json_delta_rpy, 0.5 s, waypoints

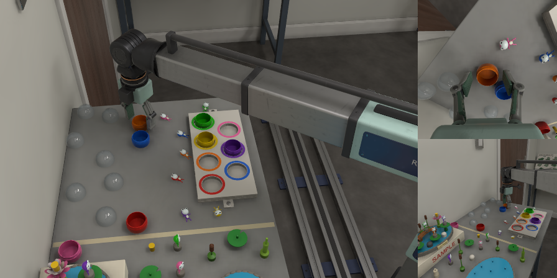R 198 -842 27, 0 0 -100, -16 99 0, 62. Base. Camera 720 -101 861, -51 -48 -72, -68 73 0

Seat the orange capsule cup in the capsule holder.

{"arm": {"position": {"x": 0.0, "y": 0.1, "z": -0.2}, "grip": 0.42}, "base": {"forward": 0.2, "left": 0.2, "turn_left": 0.0}}
